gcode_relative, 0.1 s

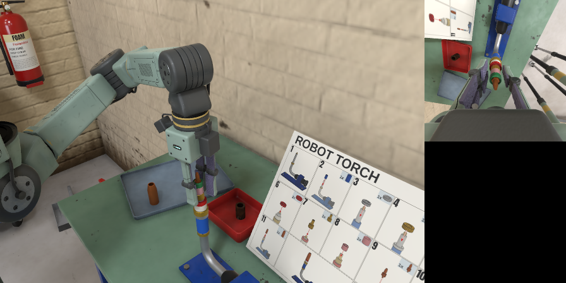R 438 -307 233, 0 0 -100, -100 8 0, 30. Base. Camera -3 -650 673, 71 49 -51, 53 -84 -7

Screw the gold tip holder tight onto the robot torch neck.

G91 G1 X0.3 Y0.2 Z-0.2 A0.0 B0.0 C3.9 S32.1
